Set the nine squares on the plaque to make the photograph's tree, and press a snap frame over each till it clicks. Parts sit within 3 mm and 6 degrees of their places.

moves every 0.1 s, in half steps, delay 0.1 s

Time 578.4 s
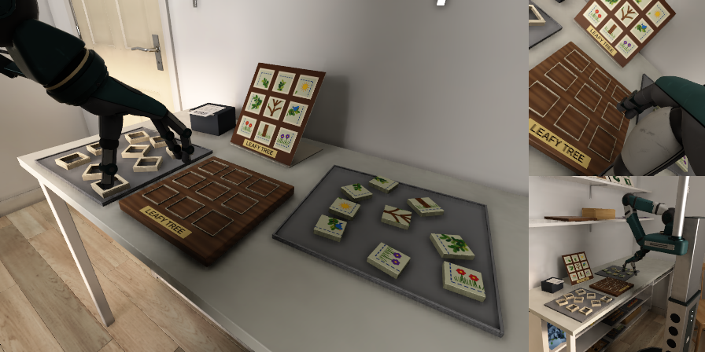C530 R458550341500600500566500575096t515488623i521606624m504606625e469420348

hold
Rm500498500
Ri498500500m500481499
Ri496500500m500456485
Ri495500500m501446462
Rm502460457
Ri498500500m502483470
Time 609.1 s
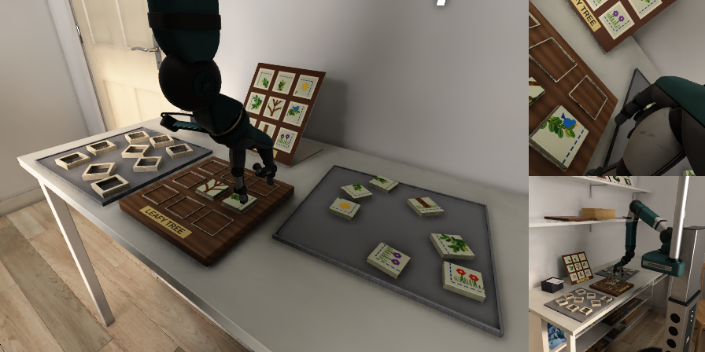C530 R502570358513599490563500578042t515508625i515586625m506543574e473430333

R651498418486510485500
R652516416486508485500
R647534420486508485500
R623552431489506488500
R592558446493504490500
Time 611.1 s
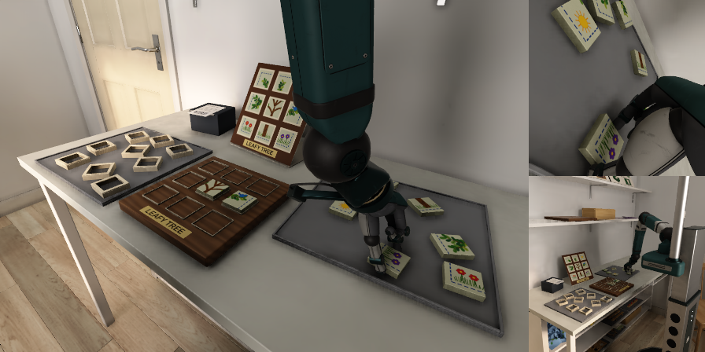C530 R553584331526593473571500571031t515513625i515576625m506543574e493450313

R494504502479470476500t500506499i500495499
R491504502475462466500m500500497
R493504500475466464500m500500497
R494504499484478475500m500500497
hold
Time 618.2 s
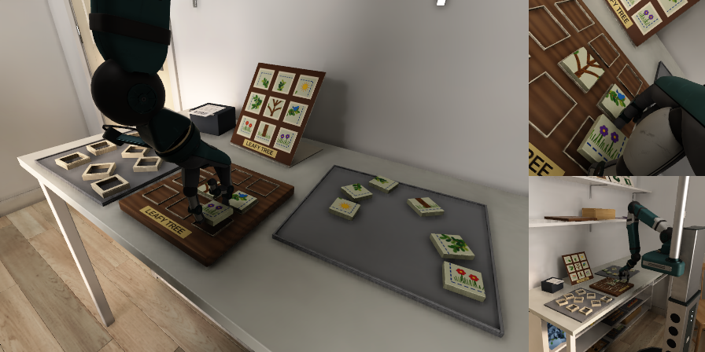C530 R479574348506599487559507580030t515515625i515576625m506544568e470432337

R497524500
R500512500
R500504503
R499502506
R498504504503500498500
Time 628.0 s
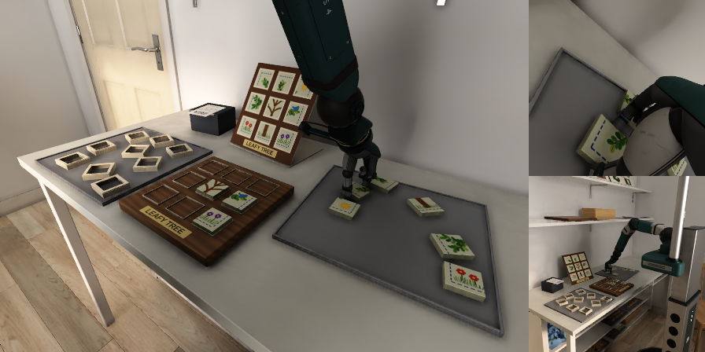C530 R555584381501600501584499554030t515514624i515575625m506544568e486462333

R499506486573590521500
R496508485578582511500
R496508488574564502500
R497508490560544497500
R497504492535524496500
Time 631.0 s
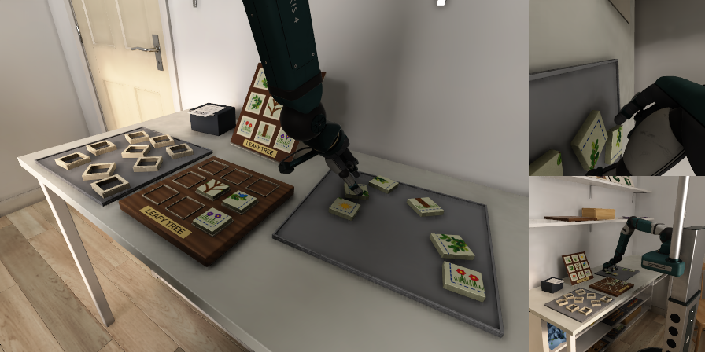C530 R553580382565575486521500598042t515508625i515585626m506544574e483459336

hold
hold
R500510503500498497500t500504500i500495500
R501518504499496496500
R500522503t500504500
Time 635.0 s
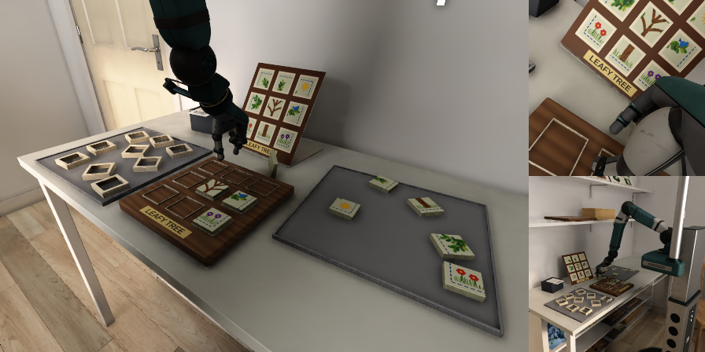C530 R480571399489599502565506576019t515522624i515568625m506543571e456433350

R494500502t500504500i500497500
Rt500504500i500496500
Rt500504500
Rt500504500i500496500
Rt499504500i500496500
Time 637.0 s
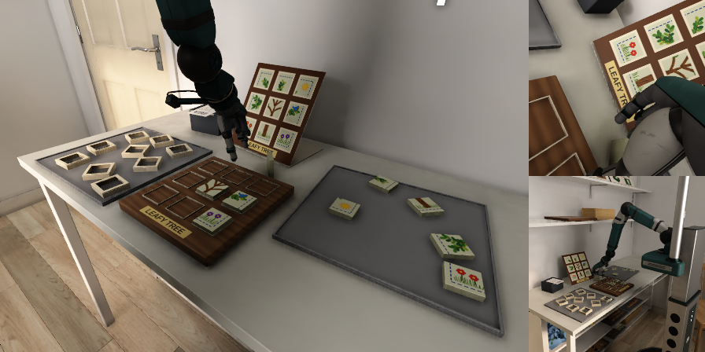C530 R488570403523597492523503597044t515506624i515587626m506544574e456435351

R538506511500454450500
R536510511503462453500
R532512509504474462500
R525510506504484472500
R514504502504492485500
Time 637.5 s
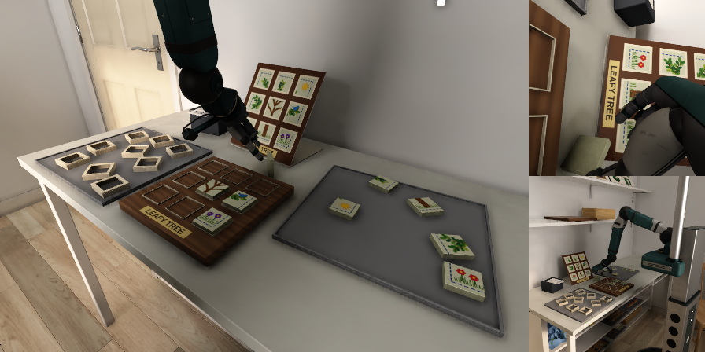C530 R498571406559580505491501600044t515506624i515587626m506544574e459442353

R504500499502496493500
hold
hold
R508512501500500497500
R518524501
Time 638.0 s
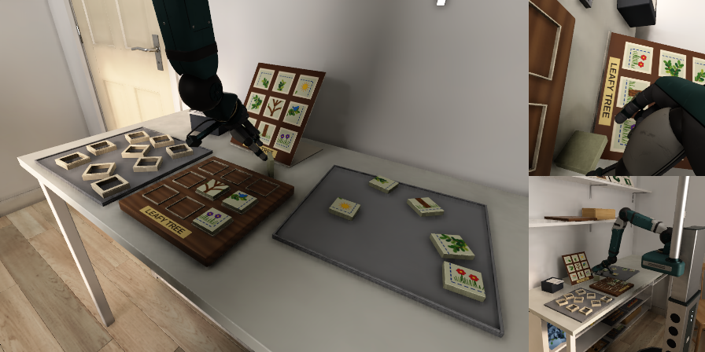C530 R500572406563577508488500599044t515506624i515587626m506544574e459444354

R521528502501500494500
R518524501501500494500
R514518502501500494500
R510514500
R506508501
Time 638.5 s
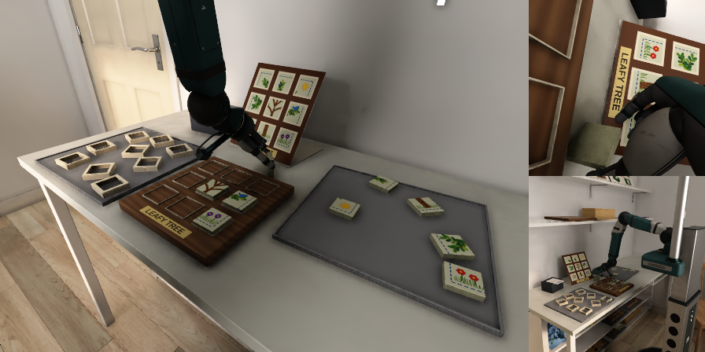C530 R504578407567574508488500599044t515506624i515587626m506544574e462451354

hold
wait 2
Rt500505500i500496500
hold
Rt500505500i500496500
Rt500504500i500496500
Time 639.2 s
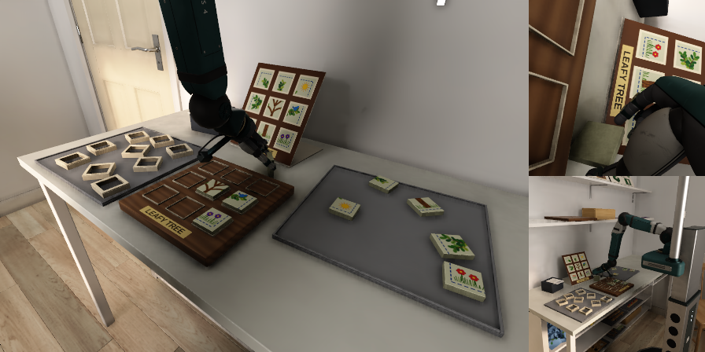C530 R505578407567574508488500599040t515510624i515584626m506544574e463452354

Rt500503500i500496500
Rt500503500i500496500
Rt500503500i500495500
Rt500504500i500495500
Rt500504500i500494500
R500498500t500502500i500497500
R500494500t501504499i501496499m500500497
R500488500t501506499i501494499
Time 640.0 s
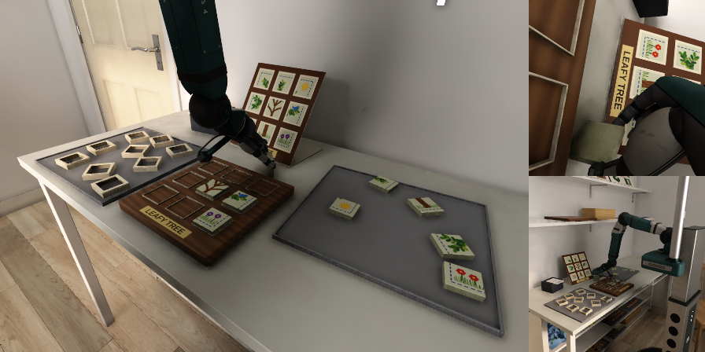C530 R505578407567574508488500599031t515515625i515577626m506544574e463452354

R500478500m500500497
R504468495m500500497
R522456473500504497500
R547450443501510494500t500505500m500500497
R573454408501518492500
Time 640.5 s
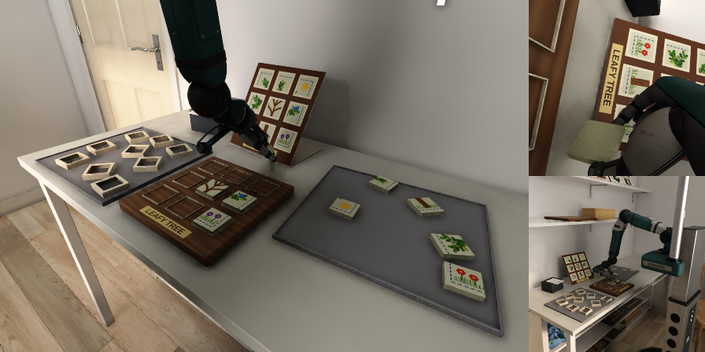C530 R506572405568573507489500599030t515515624i515576625m506544569e463446352

R593464383500524490500
R602480372500526490500
R605492369499528488500
R607504365497528490500
R607514365497530490500
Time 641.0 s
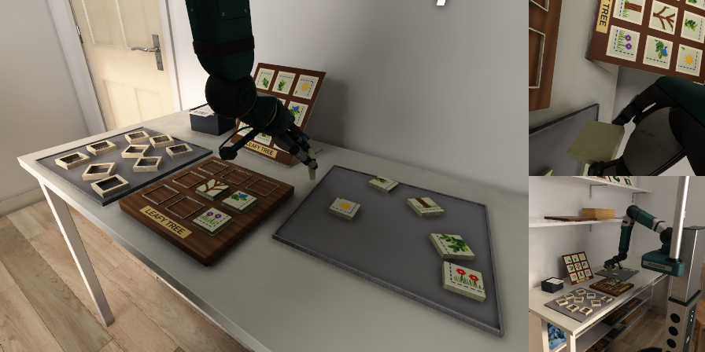C530 R528564376573568494509500600030t515515625i515576625m506544567e475439338

R607526365497530490500
R603534371497528490500
R587544390497522490500
R567546415497516492500
R537532450498510497500
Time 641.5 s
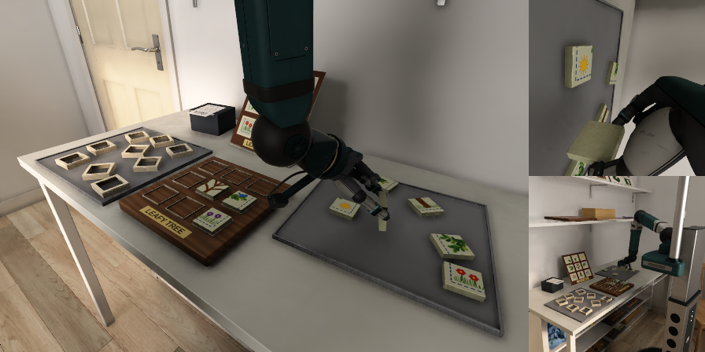C530 R553570344575561475532500595030t515515625i515576625m506544567e490449321

R514512479499504498500
hold
hold
hold
hold
R500508500
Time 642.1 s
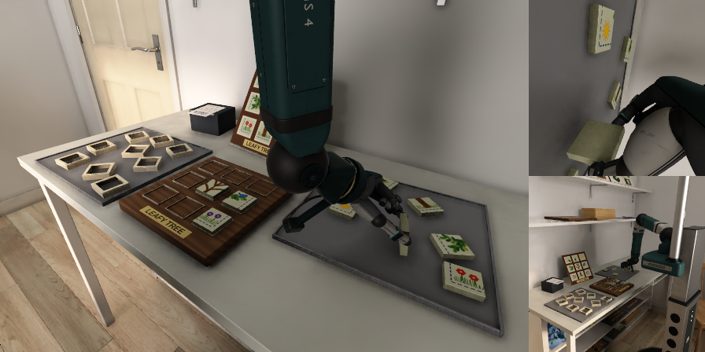C530 R558574338575560471536500593030t515515625i515576625m506544567e492453318

R498514501
R500516500
R498512501
R492506503501500502500
R486502505504500505500
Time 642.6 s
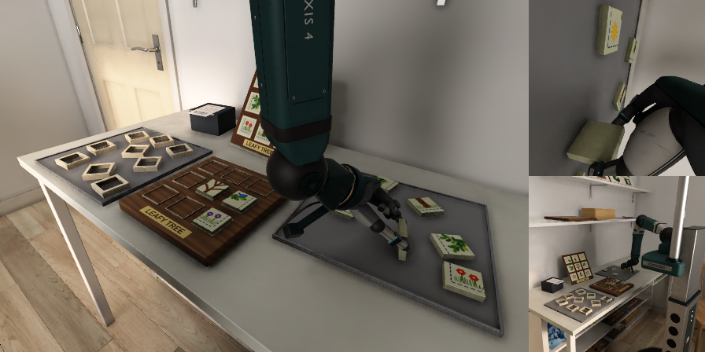C530 R558577338575560471536500593030t515515625i515576625m506544567e493456318

R483504508503502508500
R483506508503502508500
R485508506503500508500
R485510506503500508500
R486512508503502508500
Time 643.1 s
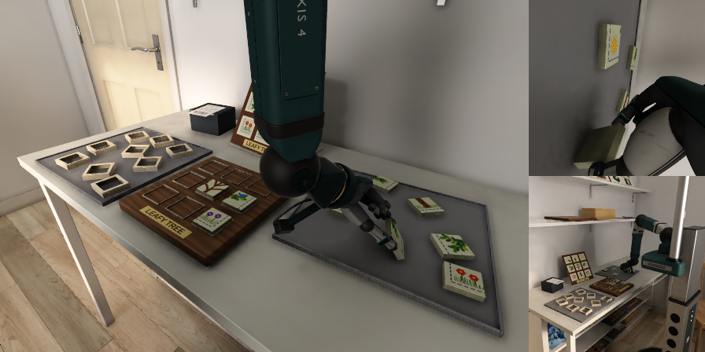C530 R554578339571564472537500593030t515515625i515576625m506544567e492455319

R488512507503502508500
R489514506503502508500
R491514504503502508500
R494516505503502508500
R495516504502502506500
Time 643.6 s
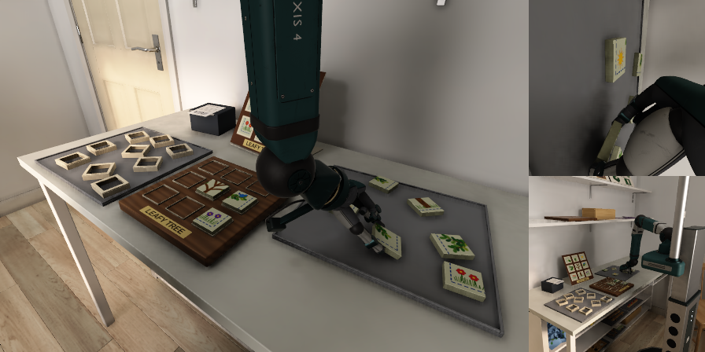C530 R551582341566570473538500592030t515515625i515576625m506544567e492456320

R497510502
hold
hold
R500502500t501504500i500496500
Rt500501500i500499500
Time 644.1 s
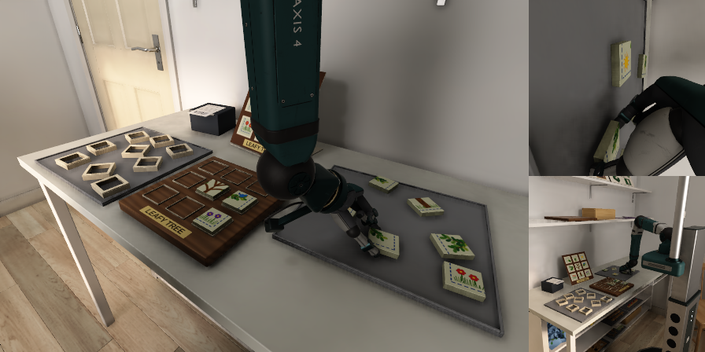C530 R550584341564572473539500592030t515515625i515576625m506544567e492457321

R500500500t500499500i500501500
R500498500t500497500i500503500
R500494500t500495500i500505500
R500488500501502504500t500493500i500508500m500500503
R504478499509514518500t500496500i500506500m500500505
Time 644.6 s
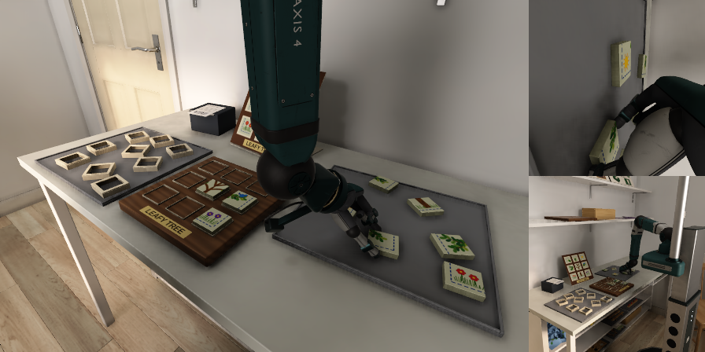C530 R550584341564572473539500592035t515512625i515579626m506544567e492457321

R512470499519528536500m500500505
R516474495534550552500m500500504
R520484493546572558500
R518492491553586555500
R517494490559592546500
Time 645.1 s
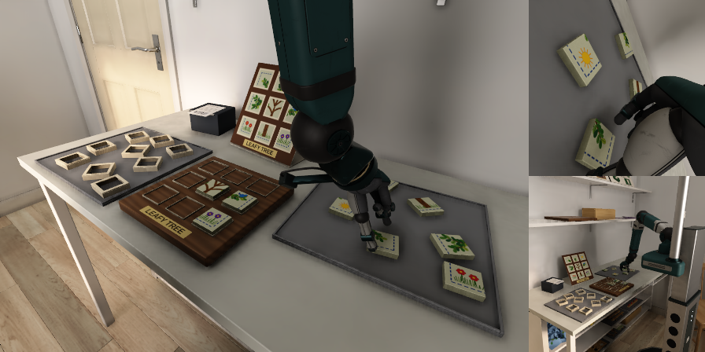C530 R551580340528593477568498574042t515508625i515585626m506544574e491447317

R510498487564596532500
R508500484567596520500
R504504482573594508500
R502504483576586498500
R499506486569568489500
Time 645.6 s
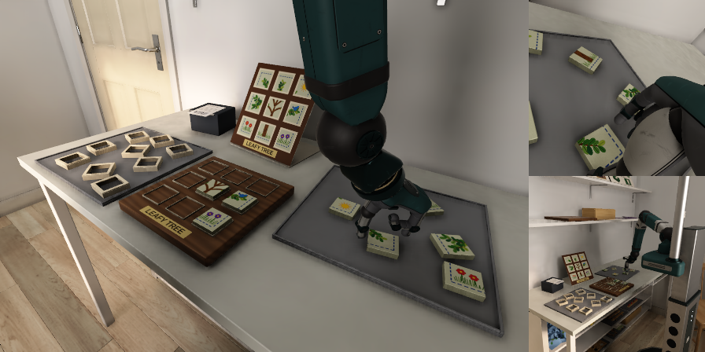C530 R553579339502596527600499497042t515508625i515585626m506544574e493448312

R497506490555548484500
R497504492532526489500
R499502496
hold
hold
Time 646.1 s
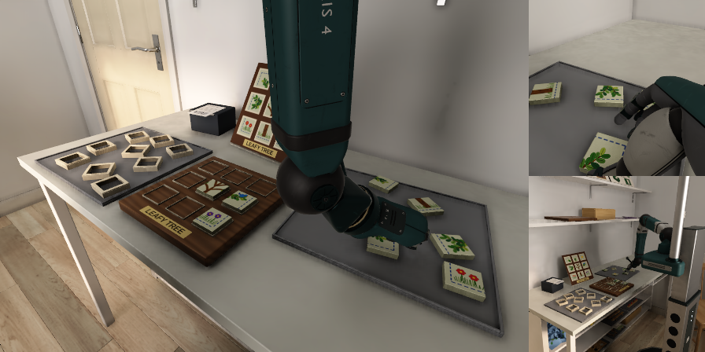C530 R554579338524578558592500461042t515508625i515585626m506544574e495455311

R501510502t500504500i500496500
R500518503
R498522501i500496500
R500520500t500503500i500496500
R500514500500500500500t500503500i500495500
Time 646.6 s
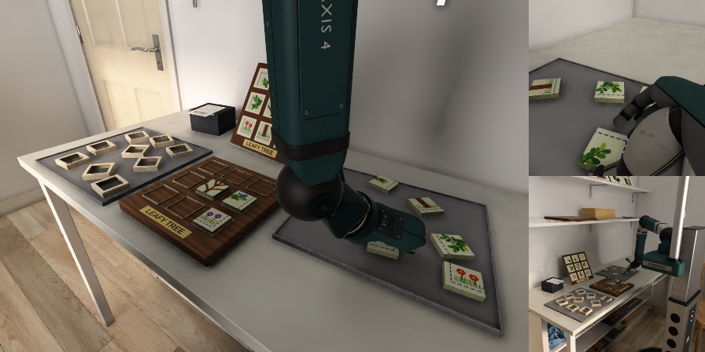C530 R554582338524578558592500461036t515511625i515581626m506544574e496457311

R500504500t500503500i500495500
Rt500504500i500494500
Rt500504500i500494500
Rt500502499i500496499
R500500500497498500500t500504499i500496499m500500497
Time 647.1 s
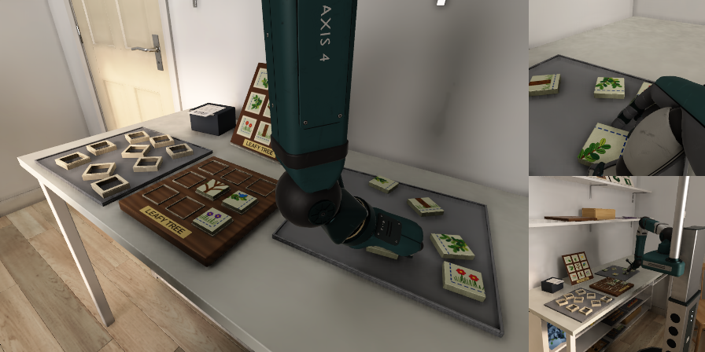C530 R554584338524578558592500461031t515514625i515575626m506544574e496459311

R502498503482486506500t500506499i500494499
R506496505461470512500t500507500m500500497
R507496510442448513500m500500497
R506496511430430510500
R502496513428416501500t498505499m500500497
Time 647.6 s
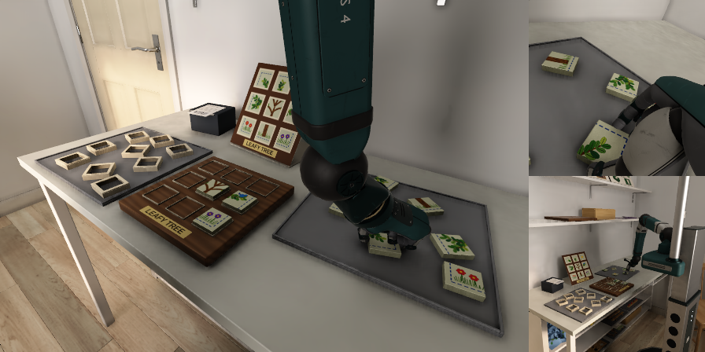C530 R554584339506593535599499487030t517514624i514575625m506544570e495454311

R500498513430410490500
R497500512434406479500
R493500510439408468500
R490502510443412457500
R488506507447420449500
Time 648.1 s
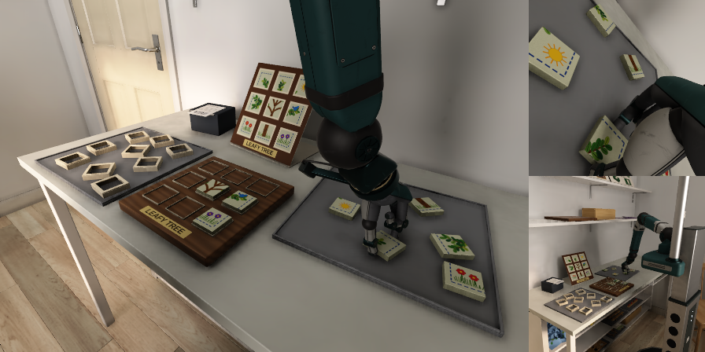C530 R554584339517597481577499563030t514514624i514575625m507544567e493451315

R487506502457438449500
R490506500469456456500
R494504499484476472500
hold
R500500500
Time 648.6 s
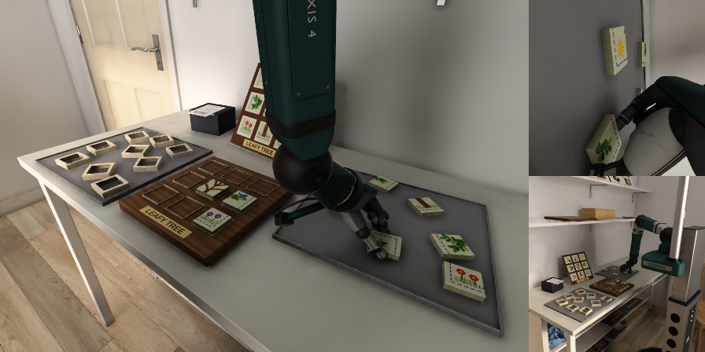C530 R553584339559576471544500590031t514514624i514575625m507544567e492456319

hold
Rt500504500i501496499
Rt500501500i500499500
R500502500t500499500i500501500
R500500500t500497500i500503500
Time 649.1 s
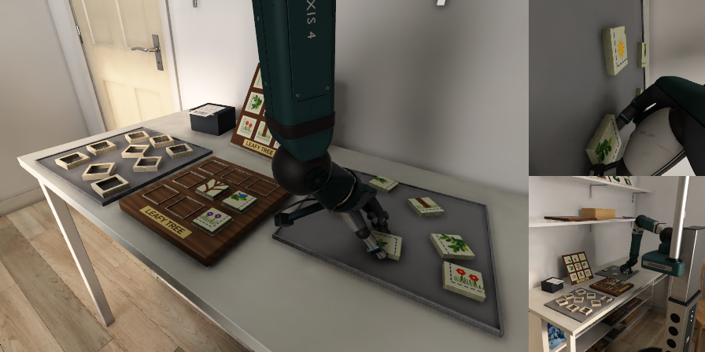C530 R553584340559576471544500590032t514513624i514576625m507544567e492456319

R500498500t500495500i500505500
R500494500t500493500i500510500m500500503
R502488499502502503500t500497500i500508500m500500505
R504478499510514517500t501500500i501504500m500500505
R509472498521530534500m500500504
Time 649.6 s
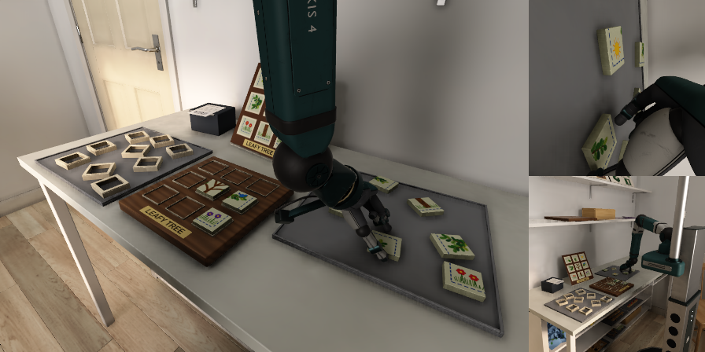C530 R553583340557577471546500589042t514507624i514585625m507544571e492455319

R512476496536554548500
R512484493548574554500
R511492492557588550500
R510496490562594539500
R506500488568598527500
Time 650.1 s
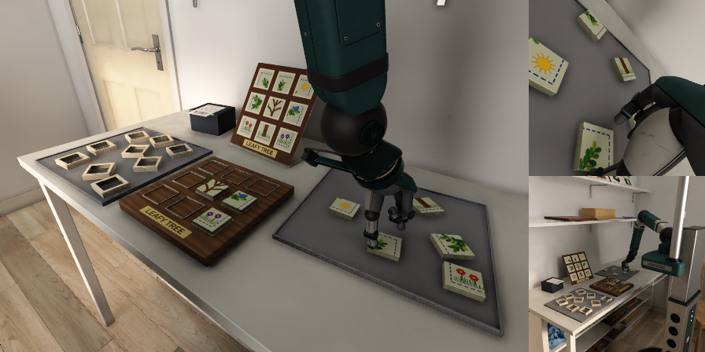C530 R554579339507599490588499548041t515508624i515585625m507543574e492447315

R500502487571596515500
R496504485577592503500
R494506485580582490500
R493508488572564483500
R493508490558544481500
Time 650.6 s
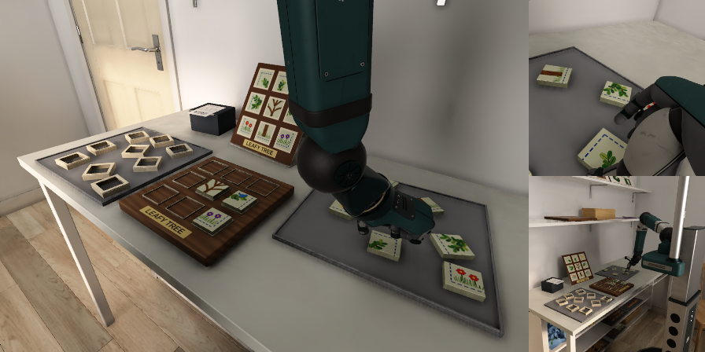C530 R554580338517585550595499470041t515508624i515585625m507543574e494451311

R495504494535524486500
hold
hold
hold
R500510500503502498500t500506500i500495500
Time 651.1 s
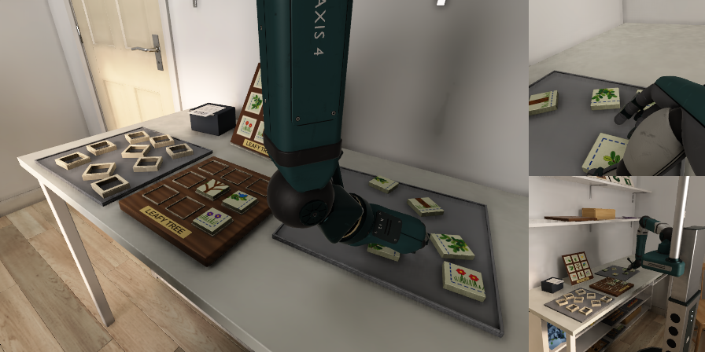C530 R554580337531571563590500456041t515508624i515585625m507543574e496458311

R500520497505502496500
R500524497503502498500i500495500
R502520499t500504500i500495500
R500512500i500495500
Rt500503500i500495500
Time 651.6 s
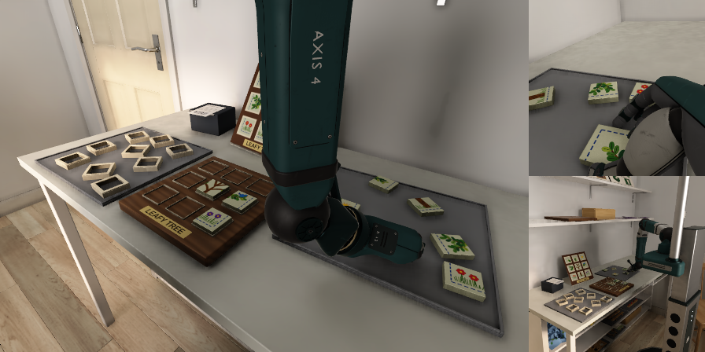C530 R554584337533569564589500454031t515515624i515578626m507543574e497463311

Rt500501500i500498500
R500500500497498502500t500504500i500496500m500500498
R502498503482488509500m500500497
R506496505462474516500t500505499i500495499m500500497
R507494510442454519500t499505499i500494499m500500497
